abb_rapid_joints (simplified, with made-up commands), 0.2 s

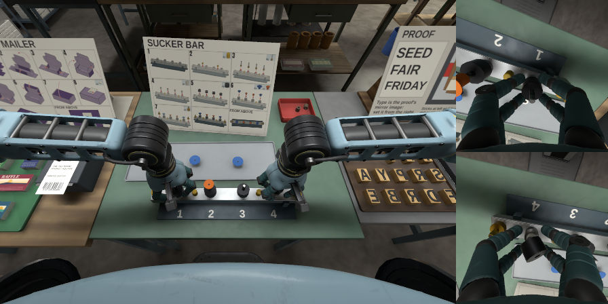R joints 88 51 -101 137 -101 82 167, 309 -132 83, 0 0 -100, -18 98 0, 27, tips 19 -22 131, 19 22 131, -19 21 131, -19 -22 131. L joints 90 52 -103 138 -101 81 -164, 310 137 83, 1 1 -100, -32 95 0, 19, tips 19 17 130, 19 -18 130, -19 -18 130, -19 19 130. Torso joints 736. Base. Head 0 57. Camera 123 0 562, 54 0 -84, 0 -100 0
T_ROB_R: MoveAbsJ [87.6,50.6,-101.2,137.2,-100.8,82.4,166.8], v10, fine, tool0;
T_ROB_R: g_MoveTo 27.1;
T_ROB_R: Set_thumb [18.6,-21.7,131.3];
T_ROB_R: Set_index [18.6,21.6,131.1];
T_ROB_R: Set_middle [-18.6,21.2,131.4];
T_ROB_R: Set_ring [-18.6,-21.6,131.4];
T_ROB_L: MoveAbsJ [89.6,51.7,-103.2,137.8,-100.8,81.4,-164.5], v10, fine, tool0;
T_ROB_L: g_MoveTo 18.8;
T_ROB_L: Set_thumb [19.1,17.0,129.8];
T_ROB_L: Set_index [18.6,-18.0,129.7];
T_ROB_L: Set_middle [-18.6,-18.1,130.0];
T_ROB_L: Set_ring [-18.6,18.9,129.8];
Set_torso [735.6];
Set_base [0.0,0.0,0.0];
Set_head [-0.1,57.3];

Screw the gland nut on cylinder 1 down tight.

T_ROB_R: MoveAbsJ [87.6,50.6,-101.2,137.1,-100.8,82.4,166.8], v10, fine, tool0;
T_ROB_R: g_MoveTo 27.3;
T_ROB_R: Set_thumb [18.6,-21.8,131.3];
T_ROB_R: Set_index [18.6,21.7,131.0];
T_ROB_R: Set_middle [-18.6,21.4,131.3];
T_ROB_R: Set_ring [-18.6,-21.8,131.3];
T_ROB_L: MoveAbsJ [89.6,51.7,-103.2,137.8,-100.7,81.4,-164.5], v10, fine, tool0;
T_ROB_L: g_MoveTo 20.3;
T_ROB_L: Set_thumb [19.1,18.6,129.8];
T_ROB_L: Set_index [18.6,-18.4,129.7];
T_ROB_L: Set_middle [-18.6,-18.2,129.9];
T_ROB_L: Set_ring [-18.6,18.2,129.8];
Set_base [0.0,-0.2,0.0];
Set_head [-0.2,57.3];
